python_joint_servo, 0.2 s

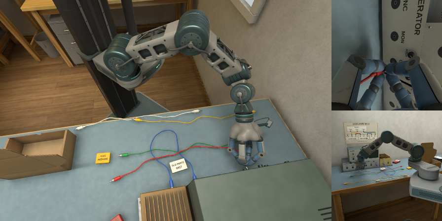R joints 39 -67 58 79 48 15 90, 757 -84 63, 56 -52 -64, -15 -83 54, 10, tips 0 -18 156, 10 0 153, 0 11 153, -19 0 156. Torso joints 576. Base. Camera 606 -381 664, -33 41 -85, 79 61 -1
arm.servo_j([0.688, -1.169, 1.009, 1.375, 0.840, 0.259, 1.572])
arm.gripper.move(0.010)
arm.move_thumb(0.000, -0.018, 0.156)
arm.move_index(0.010, 0.000, 0.153)
arm.move_middle(0.000, 0.011, 0.153)
arm.move_ring(-0.019, 0.000, 0.156)
torso.move(0.576)
base.move(0.000, 0.000, 0.000)

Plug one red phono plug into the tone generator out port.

arm.servo_j([0.686, -1.160, 1.012, 1.368, 0.837, 0.258, 1.566])
arm.gripper.move(0.000)
arm.move_thumb(0.000, -0.012, 0.153)
arm.move_index(0.007, 0.000, 0.151)
arm.move_middle(0.000, 0.006, 0.151)
arm.move_ring(-0.006, 0.000, 0.150)
